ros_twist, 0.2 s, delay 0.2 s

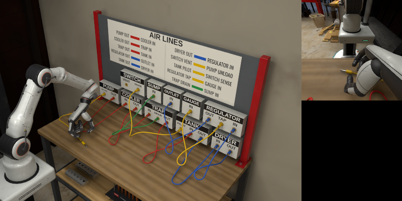R 460 -31 50, -11 -49 -87, -93 36 -8, 22, tips 24 36 154, 24 97 156, 9 62 105, -14 57 93, -31 55 85. Base. Camera -508 -1279 1251, 67 52 -53, 62 -79 0

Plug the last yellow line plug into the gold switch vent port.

twist: {linear: {x: -0.002, y: 0.002, z: -0.001}, angular: {x: -0.04, y: 0.05, z: 0.05}}
gripper: {position: 0.022}
thumb: {thumb_x: 0.000, thumb_y: 0.000, thumb_z: 0.000}
index: {index_x: 0.000, index_y: 0.000, index_z: 0.000}
middle: {middle_x: 0.000, middle_y: 0.000, middle_z: 0.000}
ring: {ring_x: 0.000, ring_y: 0.000, ring_z: 0.000}
little: {little_x: 0.000, little_y: 0.000, little_z: 0.000}
cmd_vel: {linear: {x: 0.000, y: 0.000}, angular: {z: 0.00}}
